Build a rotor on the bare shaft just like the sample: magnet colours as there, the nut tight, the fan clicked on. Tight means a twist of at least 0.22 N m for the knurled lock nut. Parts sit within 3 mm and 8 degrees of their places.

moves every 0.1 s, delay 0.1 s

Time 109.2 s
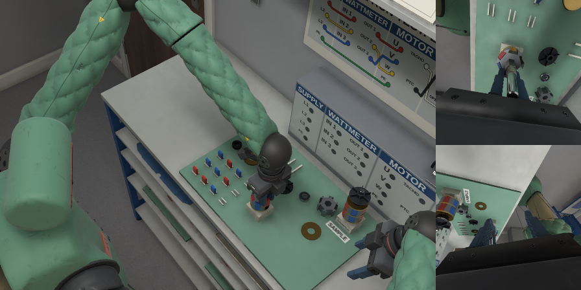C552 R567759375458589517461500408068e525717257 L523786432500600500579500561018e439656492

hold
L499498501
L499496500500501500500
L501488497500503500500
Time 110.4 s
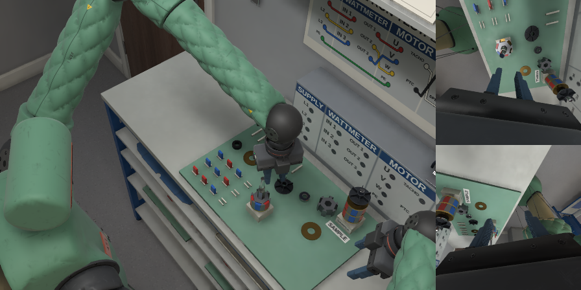C552 R567759375458589517462500408068e525717257 L525758433500600500599499514028e430657506

L478517539500531500500e493528547
L475530543500537501500e494535552
L474538544500540501500e494540552
L475543541500539500500e495541548
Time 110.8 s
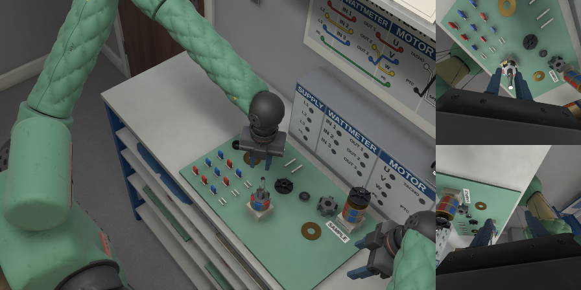C552 R567759375458589517461500408068e525717257 L517767448500600500595500470028e426665522

L477545538500536500500e495542543
L479545533500532500500e497540536
L482543529500527500500e498536530
L487535519501518500500
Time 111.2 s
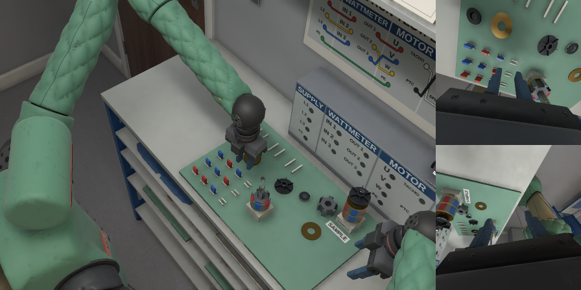C552 R567759375458589517461500408068e525717257 L508789465500600499566499425028e421684544

L493525510501510500500
L497512503
hold
hold
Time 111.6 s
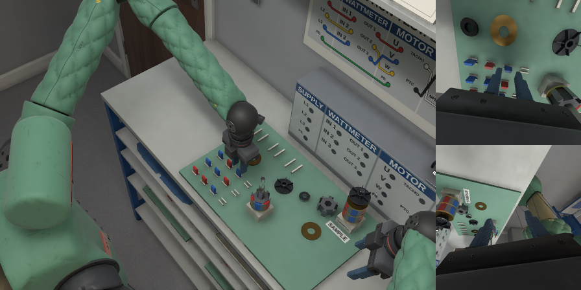C552 R567760375458589517461500408068e525717257 L506796468500600500559500419028e421689546

L498498501
hold
hold
L499506500500499500500
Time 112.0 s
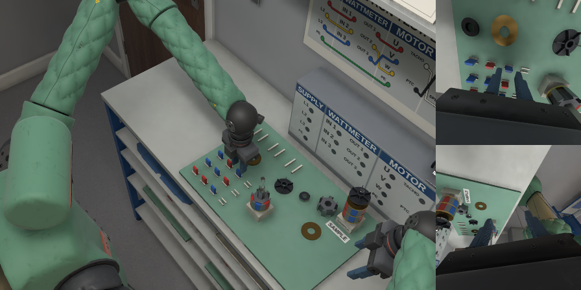C552 R567759375458589517462500408068e525717257 L506796468500600500559500419028e421689546

L499512500500498500500
L498513500499498500500
L498508500
L498503501
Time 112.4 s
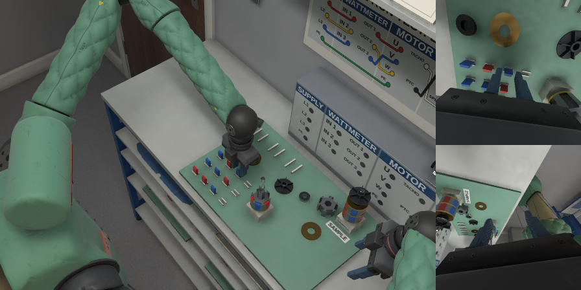C552 R567760375458589517461500408068e525717257 L506801468500600499561500421028e423691547

hold
L499499500
L499499500
L499499500500500500488
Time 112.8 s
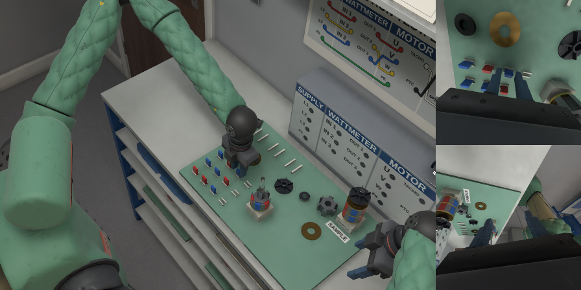C552 R567759375458589517462500408068e525717257 L506801468500600499561500421028e423691547

hold
hold
hold
L499497501e505499496
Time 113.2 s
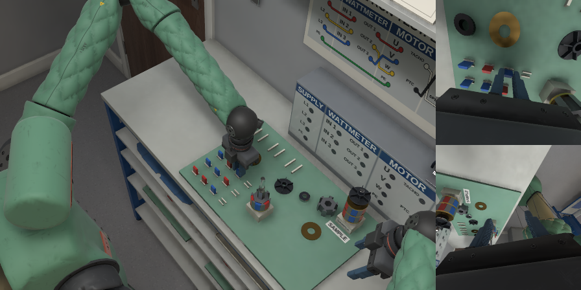C552 R567759375458589517461500408068e525717257 L506801468500600499561500421018e423691547

L499489500500497500500e502495495
L500480499500492500500
L506472498500478499500
L513468496500465499500e504477481
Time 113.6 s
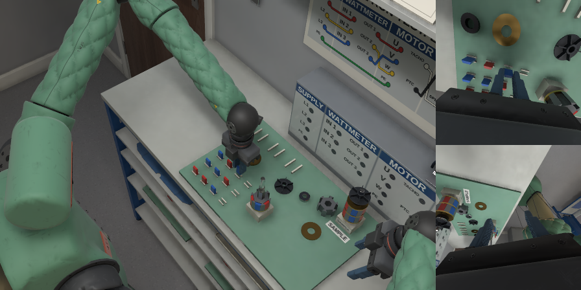C552 R567759375458589517461500408068e525717257 L507794468500600500572500431018e421686545

L519468492500455500500e511472472
L521472489500452500500e515472467
L521475488500450500500e516473465
L520478487500450500500e516473462
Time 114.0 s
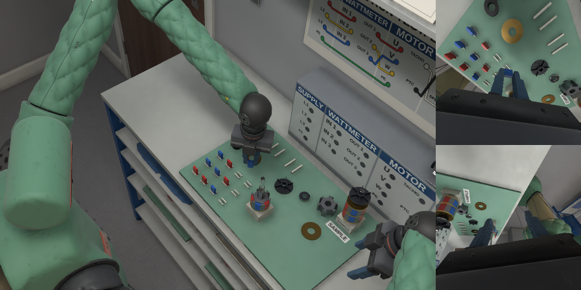C552 R567760375458589517462500408068e525717257 L515784464500600500598500482018e423676535

L519480484500448500500e517473458
L517482482500450499500e517475456
L517483479500449499500e517474452
L516485476500448499500e517475447
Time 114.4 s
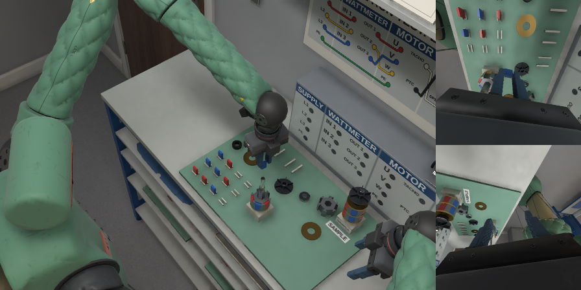C552 R567759375458589517462500408068e525717257 L523776457500600500585500553018e427663519

L512488471500448500500e517477443
L508492469500449500500e516481444
L502500469500454499500e518494467
L495507472500459499500e519504484
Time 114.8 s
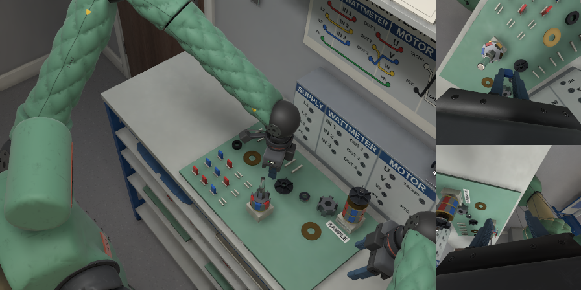C552 R567759375458589517462500408068e525717257 L528773443500600501519499598018e431651493

L491513482499470500500e516504488
L491514491500480500500e512502484
L493510496500490499500e510503489
L496505498e510505496
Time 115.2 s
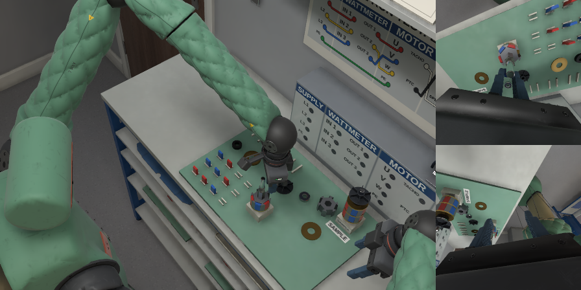C552 R567759375458589517462500408068e525717258 L526778438500600501488500599018e433651489

L498502500e510505500
Le510506500
L499501501
hold
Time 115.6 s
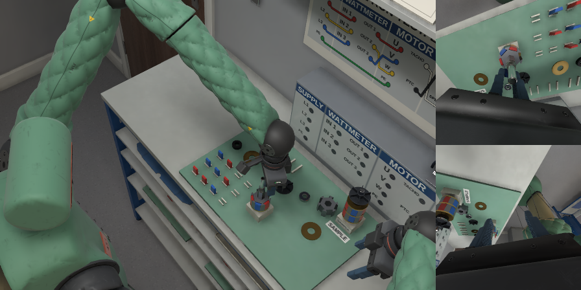C552 R567759375458589517461500408068e525717257 L525780437501600500487500599018e434651488

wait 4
L498498500
hold
hold
L498499500500500501500
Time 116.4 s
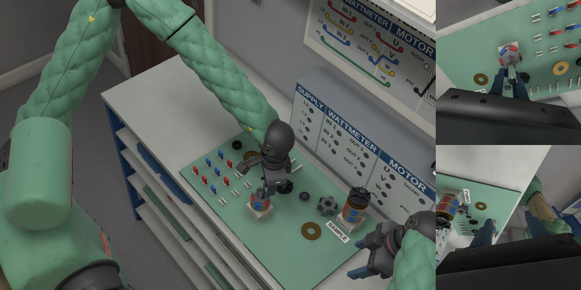C552 R567759375458589517461500408068e525717257 L525780437501600500487500599018e434651488

hold
hold
L499499501
L499500501
L499501501
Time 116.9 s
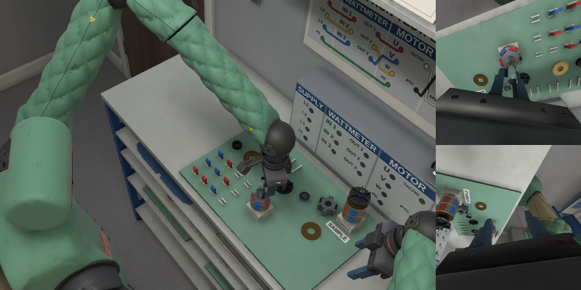C552 R567759375458589517461500408068e525717257 L525780437500600500487500599018e434651488

L499502500
L498503500
L498503500
L498504501
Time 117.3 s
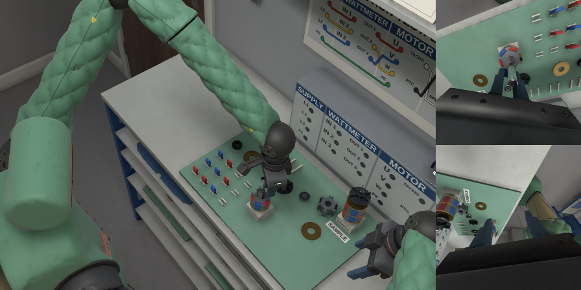C552 R567759375458589517461500408068e525717257 L525782437500600500487500599018e435652488

L499504501
L499504500
L499504500
L498505500
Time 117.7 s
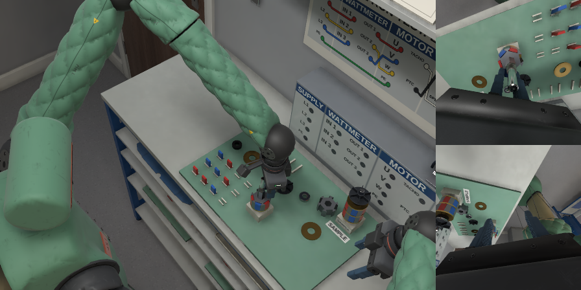C552 R567759375458589517461500408068e525717257 L525784437500600500487500599018e437652488

L498504500
L498502500
hold
hold
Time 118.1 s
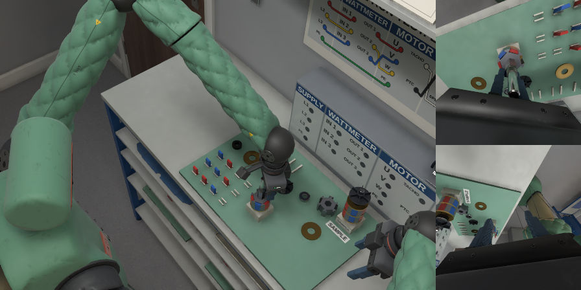C552 R567759375458589517461500408068e525717257 L525786437500600500487500599018e438653487

hold
L499499501500500500510
hold
hold
hold
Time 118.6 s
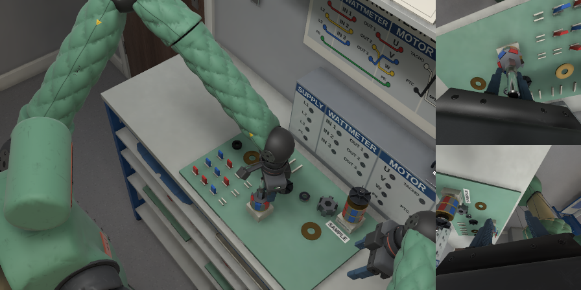C552 R567759375458589517461500408068e525717257 L525786437500600500487500599028e438653488

L500493500500502500500
L504484501500505500500
L507473505499515500500
L509464510499529500500e498513530
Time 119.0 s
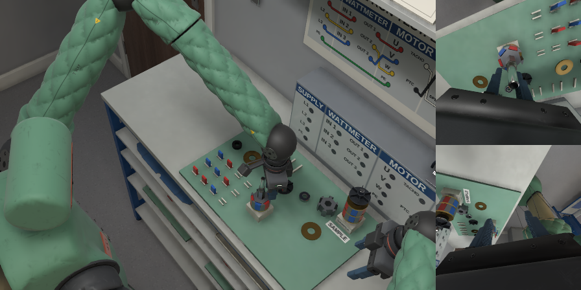C552 R567759375458589517462500408068e525717257 L527780438499600500497500600028e436654492

L505464518500539500500
L499471524500543500500
L489483528500546500500e492525550
L480494529500549500500e489527550
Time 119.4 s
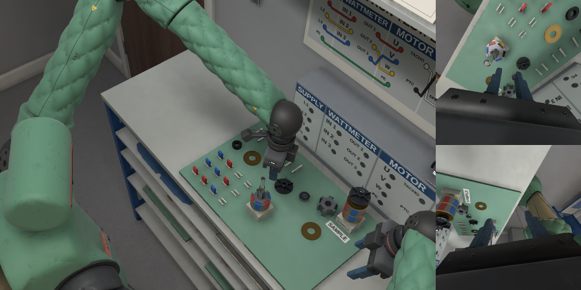C552 R567759375458589517461500408068e525717257 L528769445500600500547500588028e432658505

L472504526500551500500e488530550
L469511521500551500500e490533547
L468515517500553500500e492534544
L469518513500552500500e494535539
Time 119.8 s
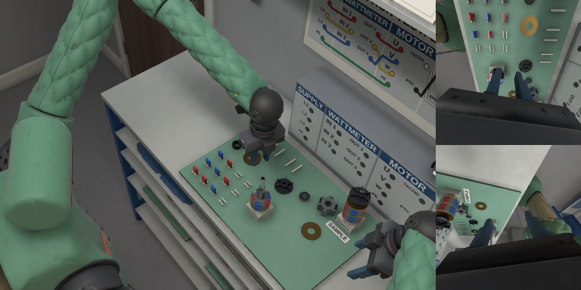C552 R567759375458589517461500408068e525717257 L516773456500600500597500524028e423672531

L468522510500552500500e495536536
L466526508500553500500e495537533
L467529505500552501500e498536529
L470532503500548501500e502535524
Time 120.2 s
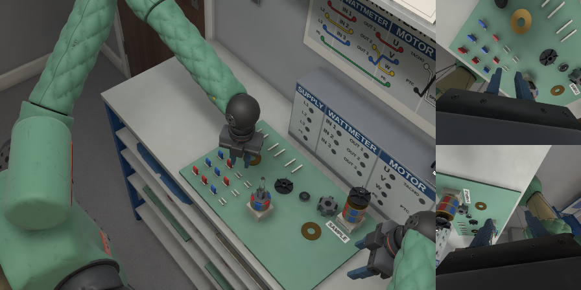C552 R567759375458589517461500408068e525717257 L505782460501600500591499459028e420682542

L477531501500538500500e505530518
L486527500500525500500e509523511
L493518500500512500500e510516505
L497508500500505500500e507509502
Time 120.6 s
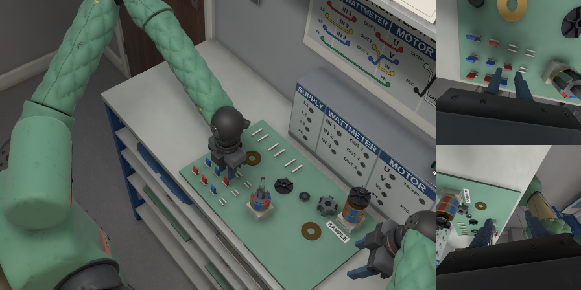C552 R567759375458589517461500408068e525717257 L497795460500600500561500420028e421694550

hold
hold
hold
L499506500500499500500
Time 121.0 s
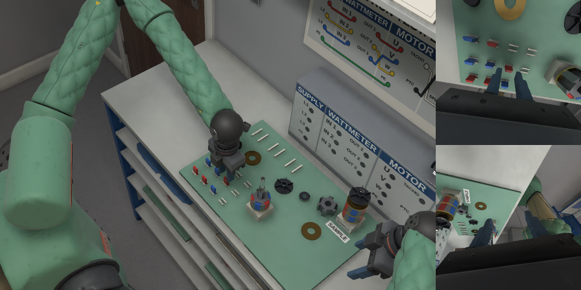C552 R567759375458589517462500408068e525717257 L496796460500600500560500420028e420694551

L500512500
L499513500
L499508501
hold
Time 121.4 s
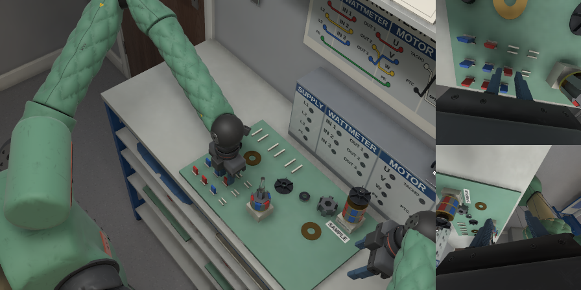C552 R567760375458589517461500408068e525717257 L497801460500600500560500420028e423697551

L498500500
hold
hold
L499499500500500500488
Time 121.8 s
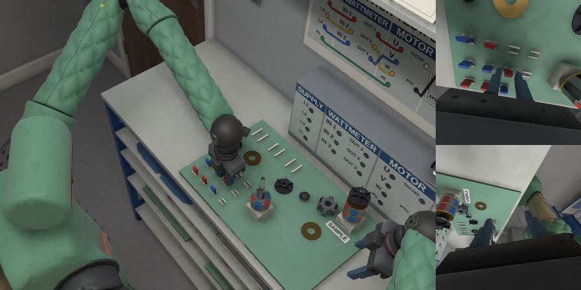C552 R567759375458589517461500408068e525717257 L497801460500600500560500420028e423697551

hold
hold
hold
L499497501500499500500
L499490500500495500500
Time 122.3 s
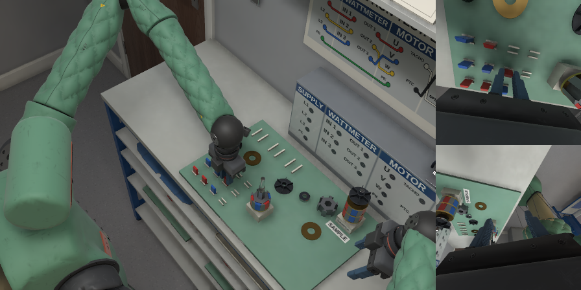C552 R567759375458589517461500408068e525717257 L497801460500600500561500420018e423697551

L500482499500489500500e499491495
L504478498500474500500e500482489
L509476496500460500500e503476483
L511478494500451500500e506474479
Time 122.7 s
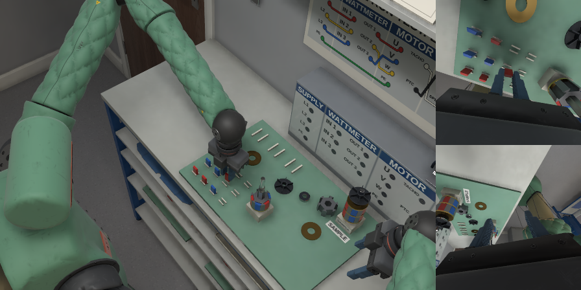C552 R567759375458589517461500408068e525717257 L498794460500600500580500440018e421692549

L511480493500448500500e507474477
L511482494500447499500e506473476
L511483495500447499500e506472473
L511484494500447499500e506472471
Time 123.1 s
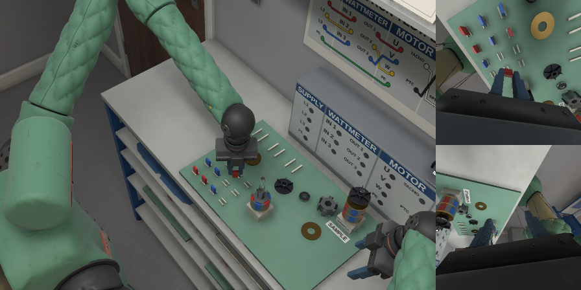C552 R567759375458589517461500408068e525717257 L504786457500600500598500520018e422676536

L511484494500446500500e507472468
L511486493500447500500e507473466
L512486493500446499500e507472463
L511487493500446499500e507473460
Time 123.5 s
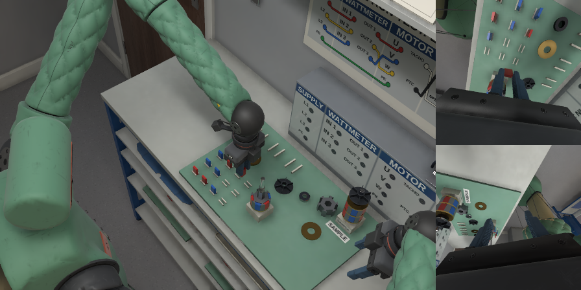C552 R567760375458589517462500408068e525717257 L509780454500600500556500583018e422663522

L512486493500446500500e508473458
L512488492500447500500e510475455
L513488492500447500500e511477452
L514490490500446499500e512479448
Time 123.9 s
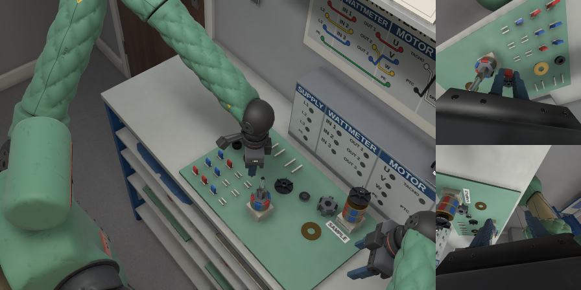C552 R567759375458589517462500408068e525717257 L515775450500600500481500598018e422651503

L515492488500447499500e514482446
L514498486500448500500e518486443
L512504485500452500500e520492447
L506510488500462500500e520502470
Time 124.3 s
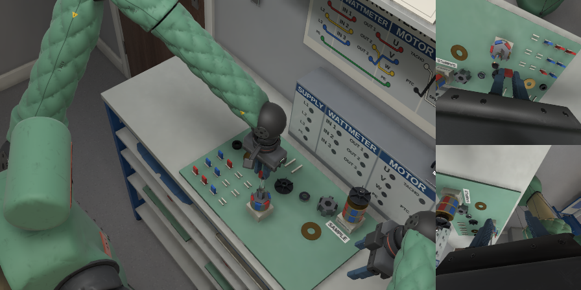C552 R567759375458589517462500408068e525717257 L521775444500600500419500558018e426643480

L501511492500475499500e518509496
L498509497500488499500e515511510
L498505499e513511512
L498501500500500500500e511511512
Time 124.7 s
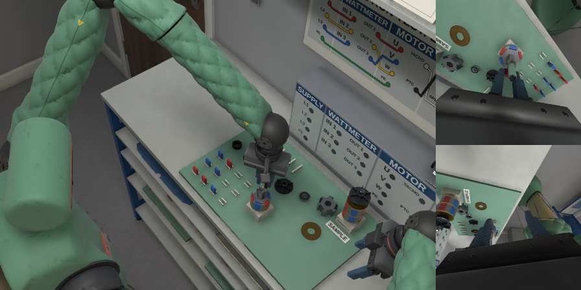C552 R567759375458589517462500408068e525717258 L522779442500600500407500538018e429645481

L498500499e511510512
L499500499e511510512
L499500500e510510511
hold
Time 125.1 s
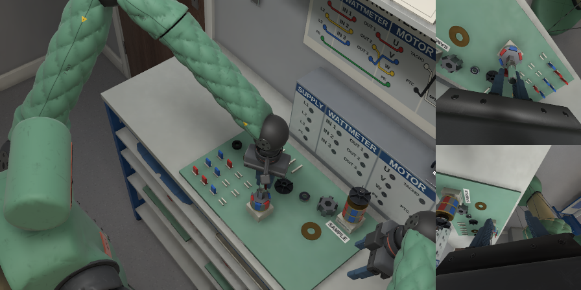C552 R567759375458589517461500408068e525717257 L522780442500600500408500538018e430647486

L498499501
hold
hold
hold
L499500500499500500500e510508507
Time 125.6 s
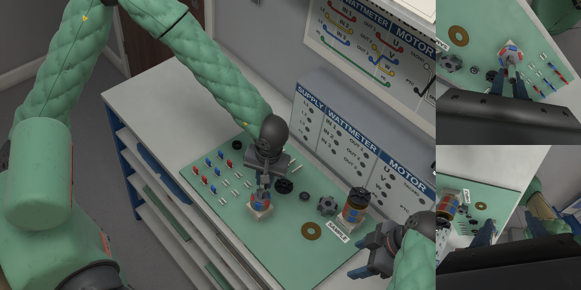C552 R567759375458589517461500408068e525717257 L522780442500600500408500538018e430648486

L499501500e511511512
L498501501e511512513
L498501501e510511511
L498502500e511510507
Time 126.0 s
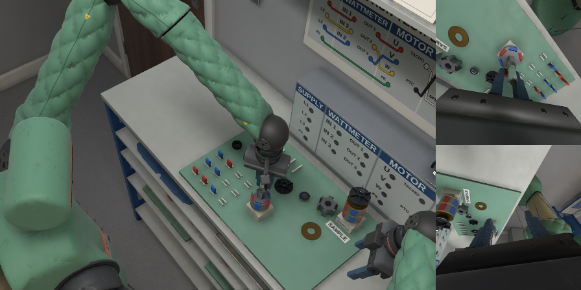C552 R567759375458589517461500408068e525717257 L522781442500600499408500538018e431650490

L499504500
L499504500
L499504500
L498504500
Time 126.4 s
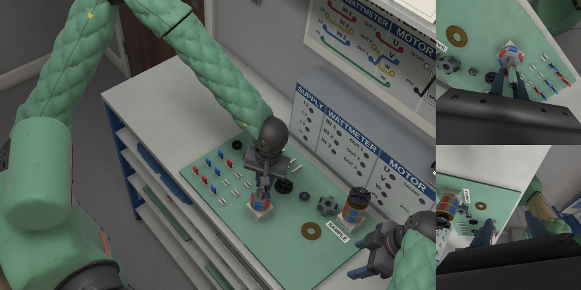C552 R567759375458589517461500408068e525717257 L522783442500600499408500538018e433651492

L498504500
L498504501
L499504501
L499502500
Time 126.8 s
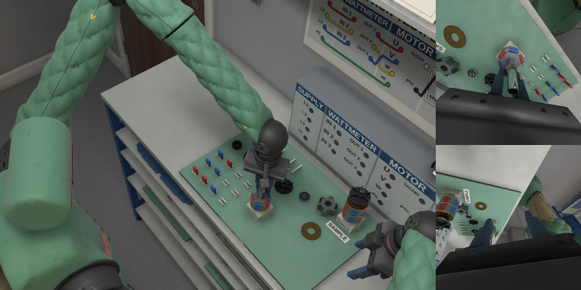C552 R567759375458589517461500408068e525717257 L522785442500600499408500538018e434652491

hold
hold
hold
L498499501500500500510
hold
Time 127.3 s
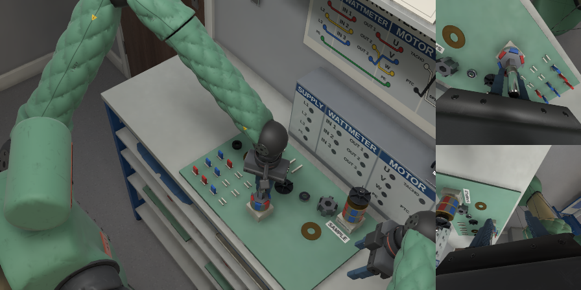C552 R567759375458589517461500408068e525717257 L522786442500600499408500538018e434652491

hold
hold
L499494502500502500500
L500485505500507500500
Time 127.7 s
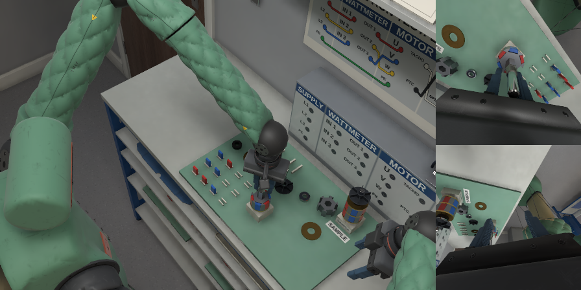C552 R567759375458589517461500408068e525717257 L522785442500600499408500539028e434652492

L500476509500519500500
L499469512500534500500
L495470513500545500500
L490472513500551500500e491523546
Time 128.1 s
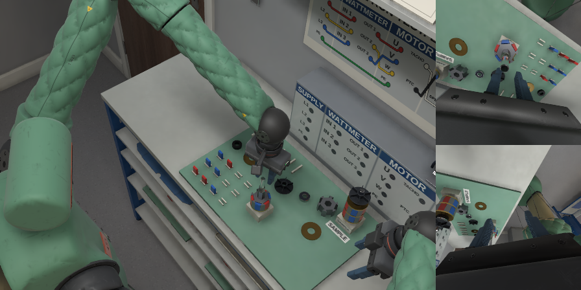C552 R567759375458589517461500408068e525717257 L522774446499600500434500575028e428656506

L483479512500553500500e491524544
L477486510500555500500e491526543
L474495507500554500500e494528540
L473501505500554500500e496531538
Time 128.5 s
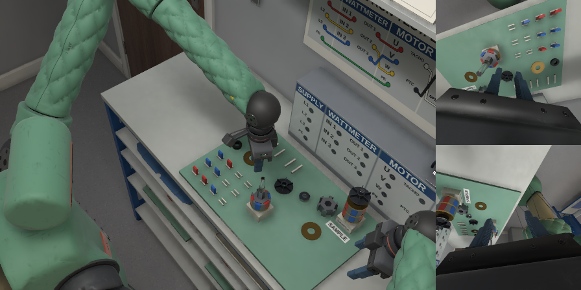C552 R567759375458589517461500408068e525717257 L515768450500600500496500600028e423663520

L473506504500555500500e499533536
L475510503500554500500e501533532
L476512502500554500500e502533529
L477513502500553500500e503533527
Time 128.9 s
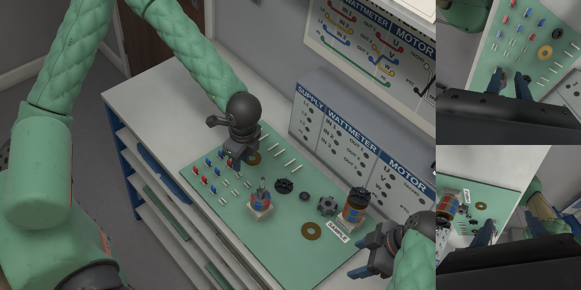C552 R567759375458589517461500408068e525717257 L504773452500600501575499566028e420677538

L477515502500554501500e504534525
L478517501500553501500e505534523
L478519501500554500500e505535521
L479521501500554500500e505534520
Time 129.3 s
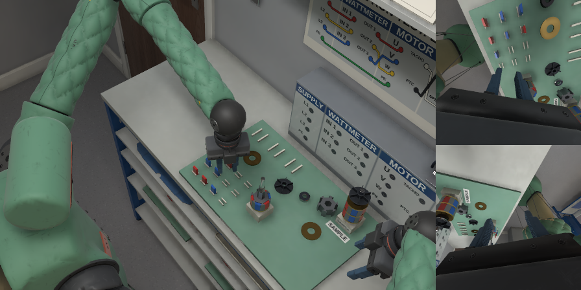C552 R567759375458589517461500408068e525717257 L496779453500600501600500504028e420687546

L480524501500553501500e507535518
L482527500500551501500e508535517
L486527500500543500500e509531512
L491524500500529500500e509524508
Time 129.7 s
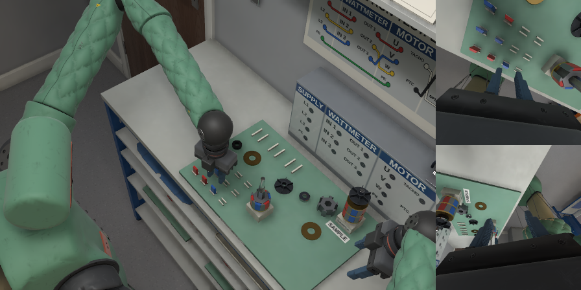C552 R567759375458589517461500408068e525717257 L488790453500600500576500434028e421700554

L495517500500516500500e508516504
hold
hold
L499498500500500500500
